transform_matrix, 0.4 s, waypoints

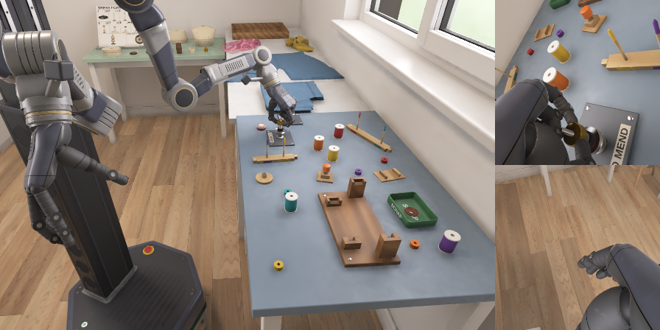R 347 -274 254, 52 20 -83, -15 -94 -32, 96, tips 15 -12 123, 21 106 124, 4 106 125, -13 107 122, -28 104 102. L 413 454 53, -1 0 -100, -95 30 1, 9, tips 20 -30 106, 18 -63 107, 7 -45 63, -10 -41 57, -22 -42 51. Base. Camera 713 -522 591, -33 75 -57, 92 40 -1
right matrix: 0.838 -0.148 0.524 0.347 -0.289 -0.937 0.196 -0.274 0.462 -0.316 -0.829 0.254; gripper: 0.096; thumb: 0.015 -0.012 0.123; index: 0.021 0.106 0.124; middle: 0.004 0.106 0.125; ring: -0.013 0.107 0.122; little: -0.028 0.104 0.102
left matrix: -0.300 -0.954 -0.005 0.413 -0.954 0.300 0.003 0.454 -0.001 0.006 -1.000 0.053; gripper: 0.009; thumb: 0.020 -0.030 0.106; index: 0.018 -0.063 0.107; middle: 0.007 -0.045 0.063; ring: -0.010 -0.041 0.057; little: -0.022 -0.042 0.051
base: 0.000 0.000 0.000

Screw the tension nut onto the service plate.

right matrix: 0.838 -0.148 0.525 0.347 -0.289 -0.937 0.196 -0.275 0.463 -0.316 -0.828 0.254
left matrix: -0.934 -0.357 -0.002 0.414 -0.357 0.934 0.002 0.455 0.001 0.003 -1.000 0.055; gripper: 0.000; thumb: 0.019 -0.040 0.101; index: 0.019 -0.054 0.103; ring: -0.011 -0.042 0.056
base: 0.001 0.000 0.000
